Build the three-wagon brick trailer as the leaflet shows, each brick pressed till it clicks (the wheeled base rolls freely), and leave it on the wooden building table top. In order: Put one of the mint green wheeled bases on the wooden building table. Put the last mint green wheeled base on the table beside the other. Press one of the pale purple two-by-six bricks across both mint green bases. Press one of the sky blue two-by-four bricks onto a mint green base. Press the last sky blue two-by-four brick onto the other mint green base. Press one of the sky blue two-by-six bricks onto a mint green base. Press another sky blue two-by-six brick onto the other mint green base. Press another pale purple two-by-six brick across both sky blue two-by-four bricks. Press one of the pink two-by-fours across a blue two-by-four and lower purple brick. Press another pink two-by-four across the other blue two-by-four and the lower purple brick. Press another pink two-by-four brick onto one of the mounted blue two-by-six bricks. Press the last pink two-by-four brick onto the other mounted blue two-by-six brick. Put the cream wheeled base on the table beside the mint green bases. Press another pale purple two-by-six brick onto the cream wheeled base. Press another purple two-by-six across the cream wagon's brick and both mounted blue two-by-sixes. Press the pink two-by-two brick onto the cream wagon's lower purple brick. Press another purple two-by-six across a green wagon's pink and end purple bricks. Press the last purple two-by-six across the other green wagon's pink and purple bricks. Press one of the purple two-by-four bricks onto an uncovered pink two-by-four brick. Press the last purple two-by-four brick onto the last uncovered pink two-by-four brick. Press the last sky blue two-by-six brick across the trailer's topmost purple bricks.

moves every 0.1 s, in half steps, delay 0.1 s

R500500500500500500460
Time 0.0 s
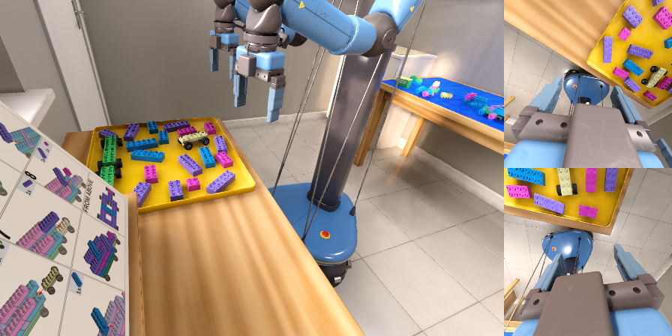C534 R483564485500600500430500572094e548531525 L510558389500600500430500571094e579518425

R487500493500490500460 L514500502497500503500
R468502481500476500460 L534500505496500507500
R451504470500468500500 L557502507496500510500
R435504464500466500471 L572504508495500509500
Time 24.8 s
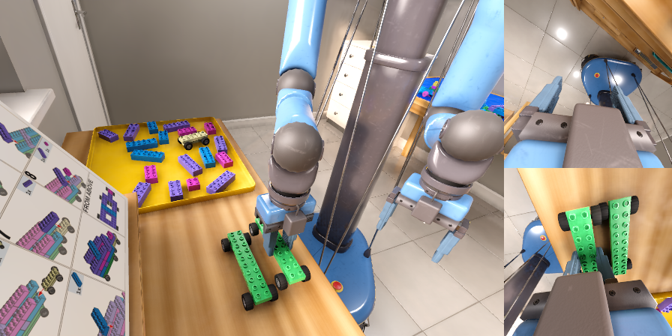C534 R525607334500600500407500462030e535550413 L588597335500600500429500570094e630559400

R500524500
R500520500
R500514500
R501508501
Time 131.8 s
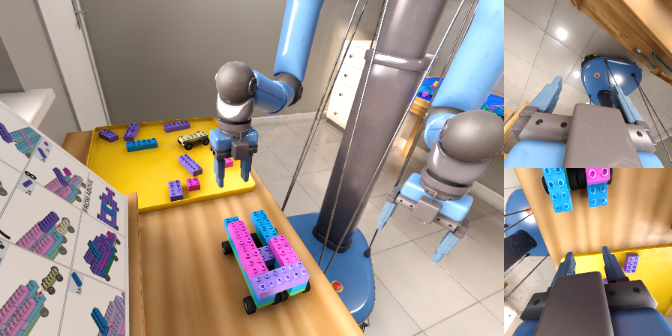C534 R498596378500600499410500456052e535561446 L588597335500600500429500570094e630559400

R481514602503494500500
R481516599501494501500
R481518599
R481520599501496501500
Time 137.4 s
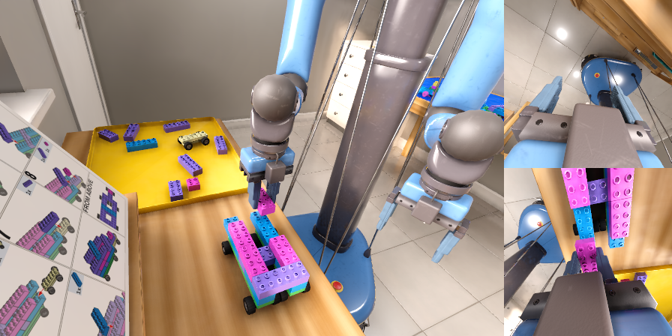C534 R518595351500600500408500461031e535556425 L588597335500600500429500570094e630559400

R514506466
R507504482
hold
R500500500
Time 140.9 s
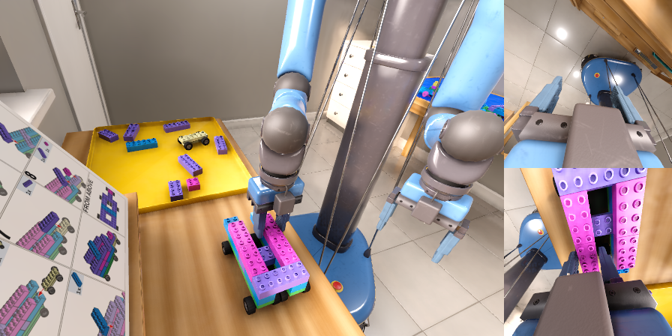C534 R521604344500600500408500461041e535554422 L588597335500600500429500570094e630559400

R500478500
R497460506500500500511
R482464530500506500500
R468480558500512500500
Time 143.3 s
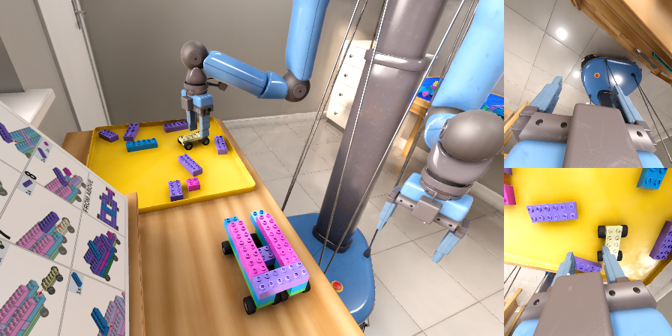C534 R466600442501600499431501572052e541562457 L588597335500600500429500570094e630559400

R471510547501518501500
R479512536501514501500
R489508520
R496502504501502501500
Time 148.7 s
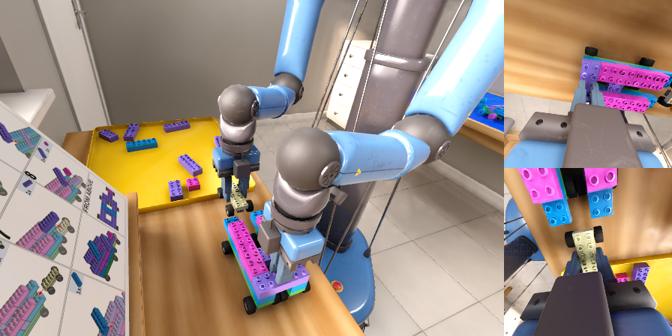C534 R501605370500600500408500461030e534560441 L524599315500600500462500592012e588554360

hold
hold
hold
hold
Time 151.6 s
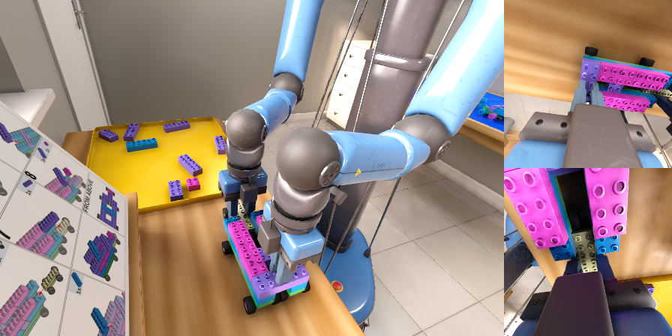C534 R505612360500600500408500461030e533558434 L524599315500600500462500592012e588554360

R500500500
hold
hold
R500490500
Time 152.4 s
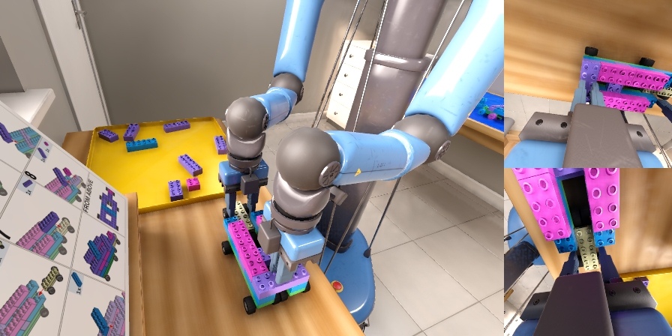C534 R505603360500600500408500461040e533558434 L524599315500600500462500592012e588554360

R485438516492498503500
R471438533489496506500
R454452556490492507500
R441472571493490507500
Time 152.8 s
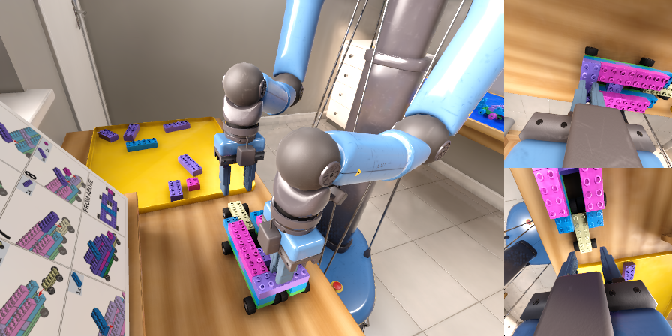C534 R499592367496600492409493458052e533560440 L524599315500600500462500592012e588554360

R437490579496490507500
R436506580499488507500
R436516580500486508500
R437522581503486506500
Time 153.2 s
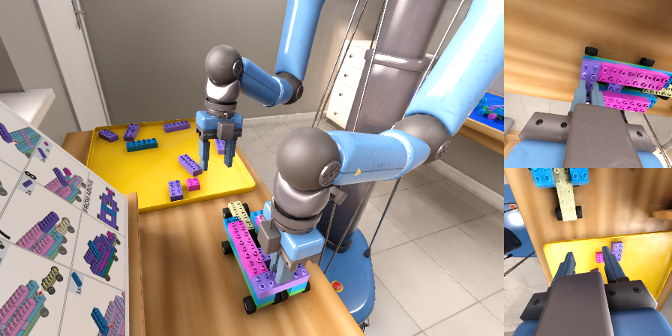C534 R483592387492599489415487449052e536561450 L524599315500600500462500592012e588554360

R440526581507488504500
R439530580509488503500
R442536577508488500500
R447536571508488497500
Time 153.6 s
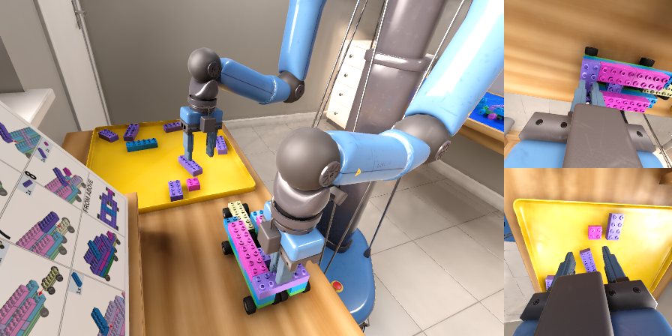C534 R471599405493599493420490441052e537561454 L524599315500600500462500592012e588554360

R457534561510490496500
R467530548510492493500
R476528536510494490500
R486520523507498493500
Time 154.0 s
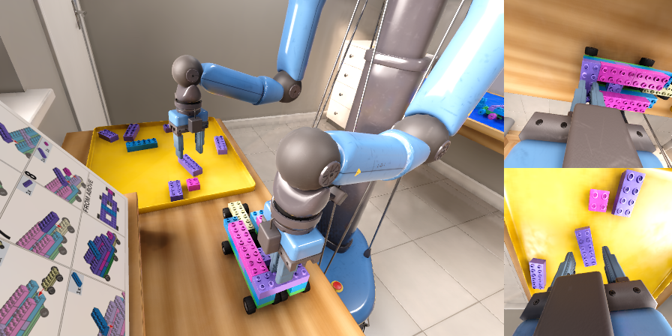C534 R464605415499600499423499436052e534561453 L524599315500600500462500592012e588554360

R493508510503500497500
R499502501
hold
hold
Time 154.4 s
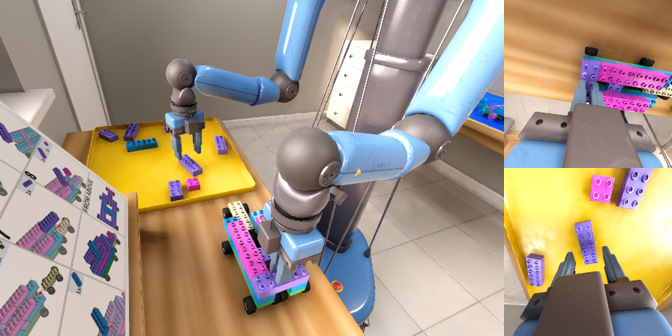C534 R464606415500600500423500436052e533561453 L524599315500600500462500592012e588554360

hold
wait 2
R499512499
R500526497
R501534499
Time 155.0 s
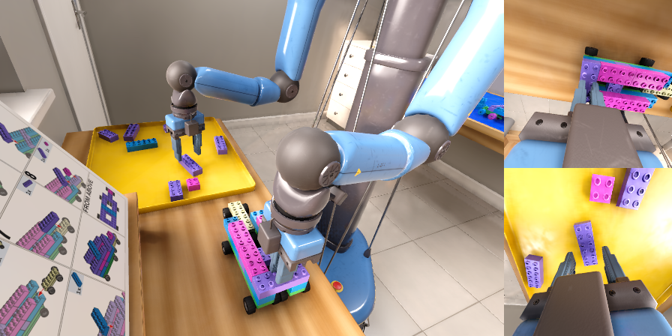C534 R463609415500600500423500436052e533561453 L524599315500600500462500592012e588554360

R500536500
R500528500
R499518499
R499510499
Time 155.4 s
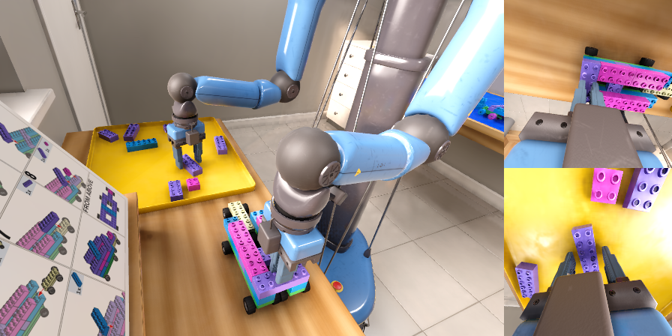C534 R464615415500600500423500436052e534561453 L524599315500600500462500592012e588554360

hold
hold
R501500499500500500460
R501500499500500500460
R499500499500500500460
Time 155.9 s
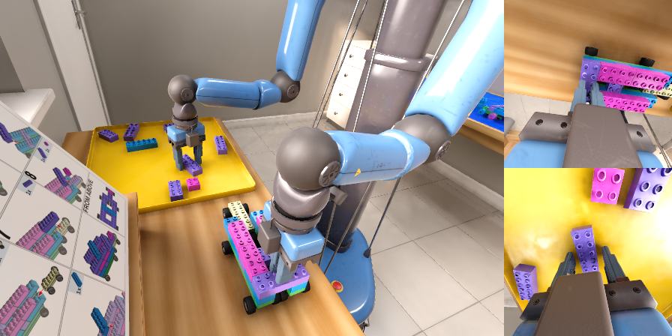C534 R464615415500600500423500436040e534561453 L524599315500600500462500592012e588554360

R499500499500500500460
R500500500500500500468
hold
hold
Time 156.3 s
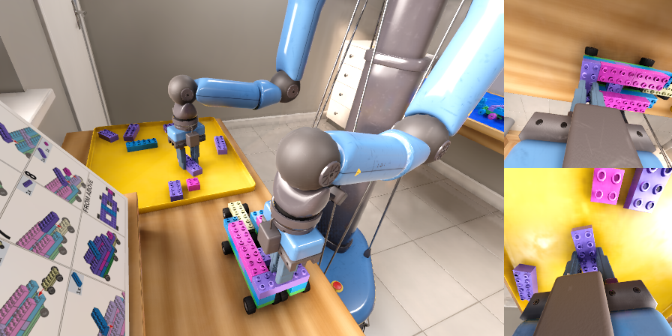C534 R464615415500600500423500436031e534561453 L524599315500600500462500592012e588554360

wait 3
R499492499
R501482496
R512468476501502499500
R525458452501504499500
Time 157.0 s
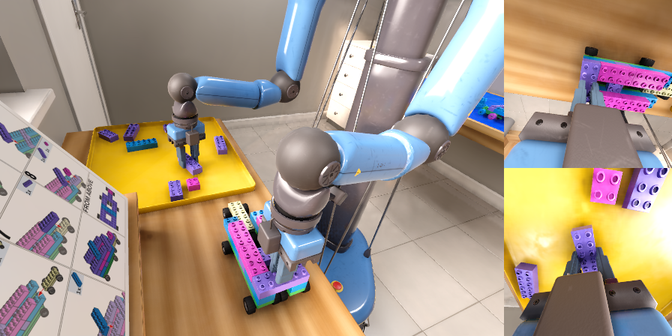C534 R465611413500600500423500437031e534561453 L524599315500600500462500592012e588554360

R535458430500506500500
R543466419500510500500
R547472412499512499500
R546478410499514499500
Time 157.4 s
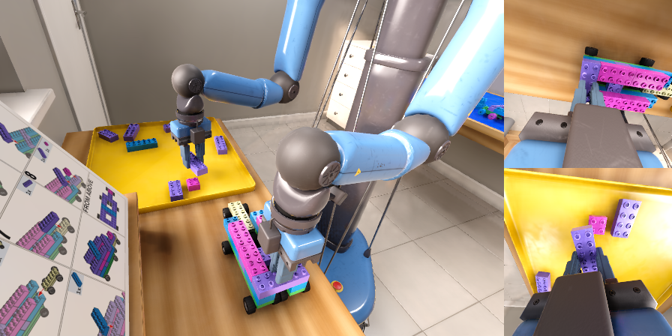C534 R472604398499600500419500441031e532561448 L524599315500600500462500592012e588554360

R546482410499516499500
R547486409499516499500
R548490410499516499500
R546492413499516499500
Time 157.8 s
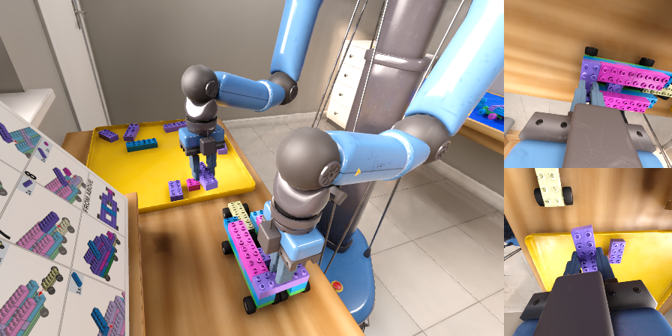C534 R483600379499600500413500451031e529559440 L524599315500600500462500592012e588554360

R540496422500514500500
R532500436501510499500
R525504452499508499500
R519508463
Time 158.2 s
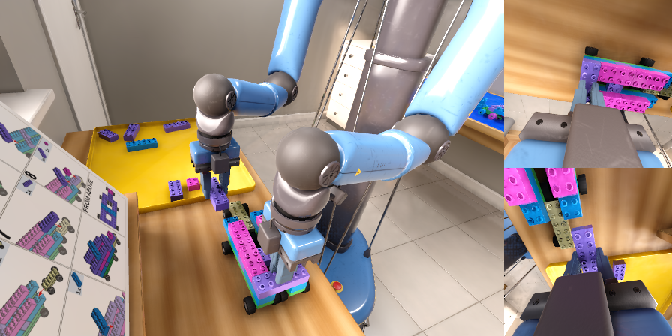C534 R492600362500600500408500460031e528557431 L524599315500600500462500592012e588554360

R511506480
R503502494
R499500499500502500500
hold
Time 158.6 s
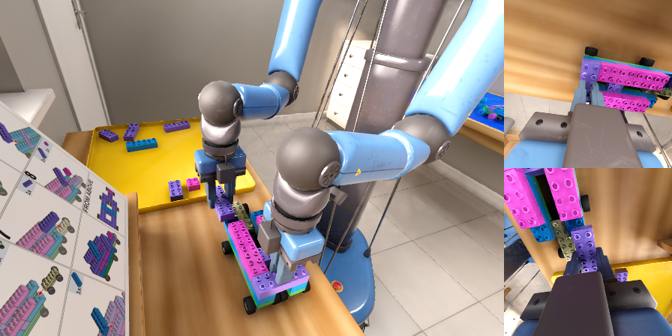C534 R493601359500600500408500461031e528556430 L524599315500600500462500592012e588554360

hold
hold
hold
hold
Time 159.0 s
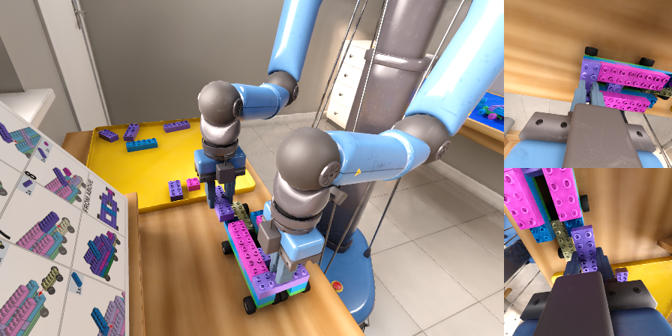C534 R493601359500600500408500462031e528556430 L524599315500600500462500592012e588554360

hold
R521500504503498494500
R545502508506498489500
R552502509506500489500
R548502508504500487500
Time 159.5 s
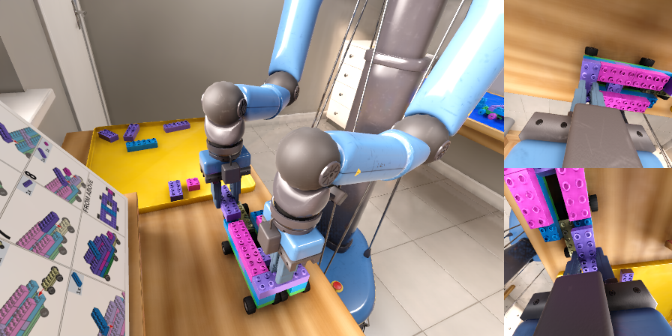C534 R500601360505600502408505461031e529557431 L524599315500600500462500592012e588554360

R530506504
R510510498
R500510497501500499500
R499510499
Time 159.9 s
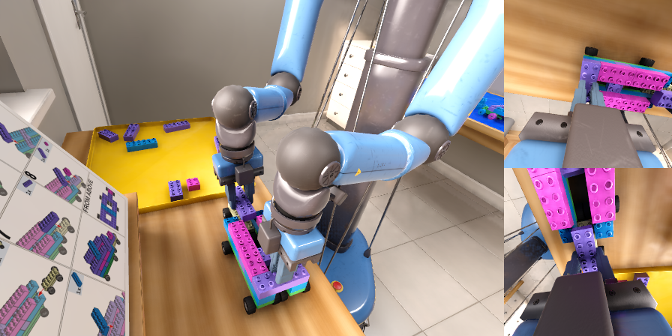C534 R505602361510599504408510461031e530557431 L524599315500600500462500592012e588554360

R499508499
R499506499
hold
R497500497499500501500
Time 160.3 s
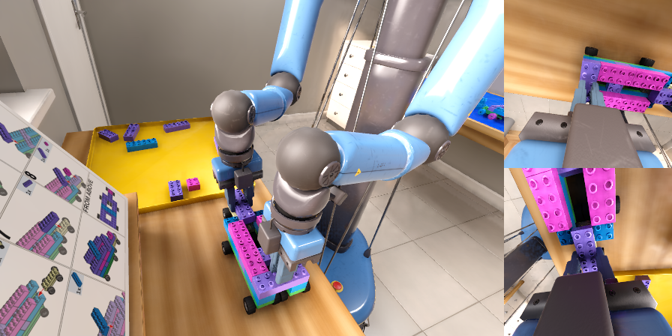C534 R505604361510599504408511461031e530557431 L524599315500600500462500592012e588554360

R497502497497500509500
R500504497496500513500
R501508499494500511500
R500512500494500509500
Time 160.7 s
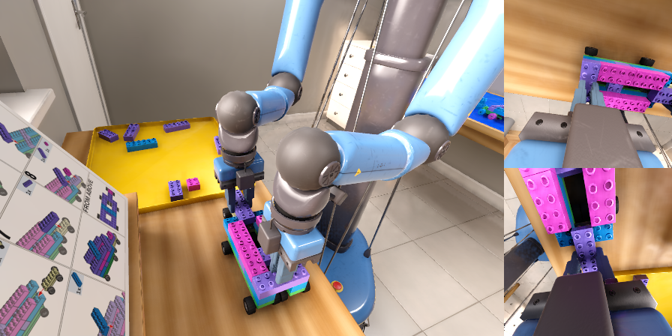C534 R505604360503600502408504461031e532558433 L524599315500600500462500592012e588554360

R503516500497500506500
R503514500
R501512499
R500510500
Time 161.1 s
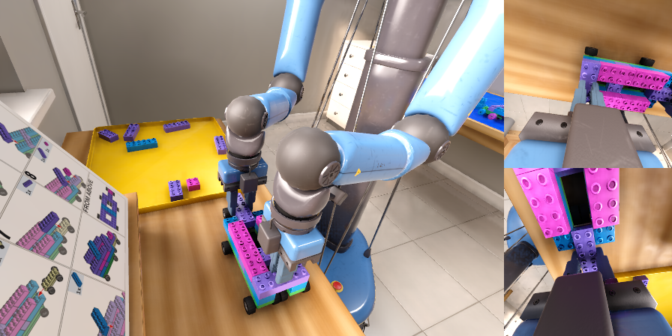C534 R505607361500600500408499461031e533558435 L524599315500600500462500592012e588554360

R500514503
R501524504501500499500
R503532508504500499500
R503540511506500497500
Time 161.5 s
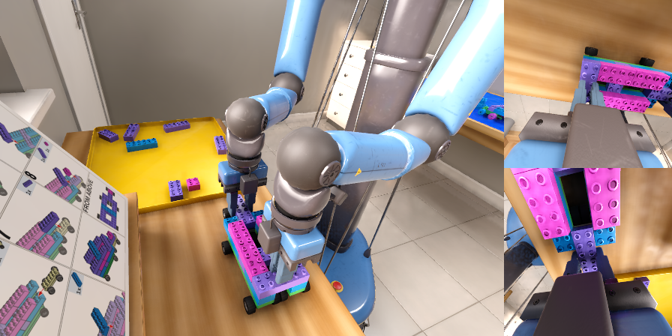C534 R505608360499600499408499461031e533558435 L524599315499600500462500592012e588554360

R504540513
hold
R504536510
hold
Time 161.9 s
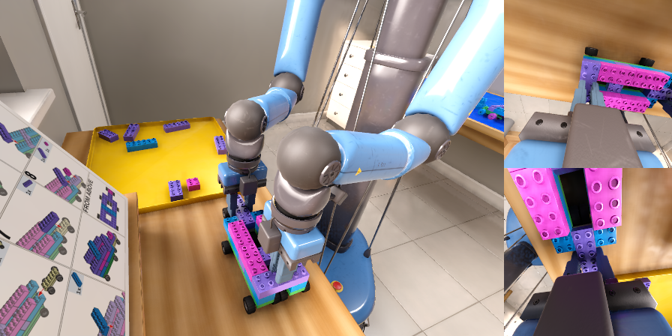C534 R505609361500600500408499461031e533558435 L524599315499600500462500592012e588554360

hold
R503518503504500499500
R501504499501500499500
R501500499
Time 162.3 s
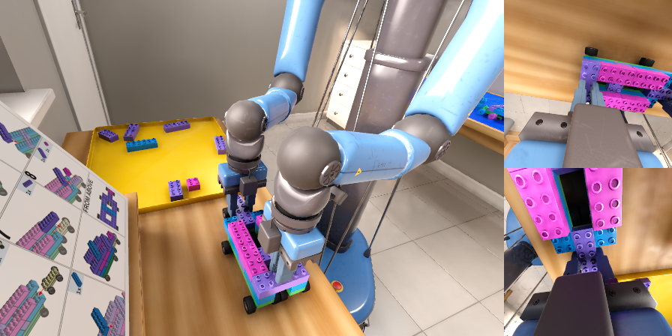C534 R505609361500600500408500461031e533559435 L524599315500600500462500592012e588554360

R501500499500500500510
hold
hold
hold
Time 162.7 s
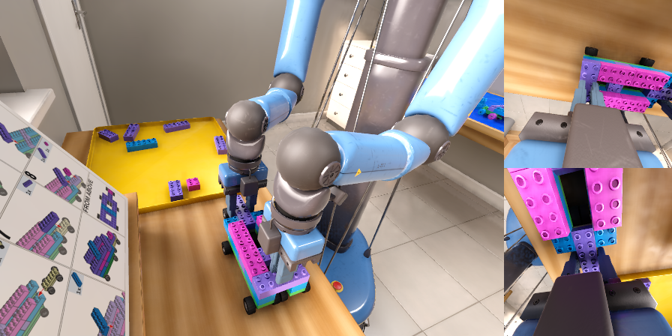C534 R505609361500600500408499461041e533559435 L524599315500600500462500592012e588554360

R499496499
R499478499
R496460504500500500511
R482464530501504499500
